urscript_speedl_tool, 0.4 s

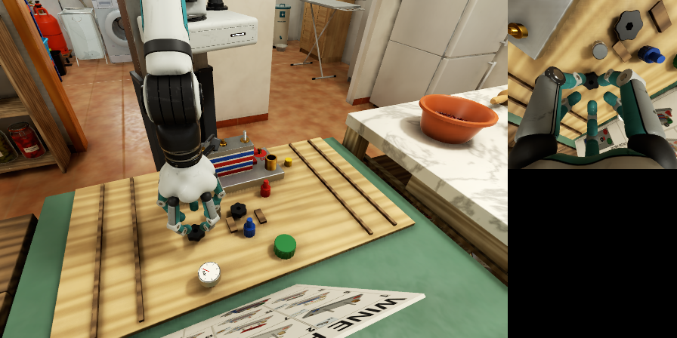R -108 407 344, 0 100 0, 23 0 -97, 41, tips 0 -30 146, 26 -9 145, 16 23 146, -16 22 146, -26 -9 145. Base. Camera 481, 2 63 78, 100 -3 0

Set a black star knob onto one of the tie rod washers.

speedl(in_tool([-0.003, 0.002, 0.025, 0.00, 0.00, 0.00]), a=5)
rq_move(182)
set_thumb([0.000, 0.000, 0.000])
set_index([0.000, 0.000, 0.000])
set_middle([0.000, 0.000, 0.000])
set_ring([0.000, 0.000, 0.000])
set_little([0.000, 0.000, 0.000])
set_base([0.000, 0.000, 0.000])
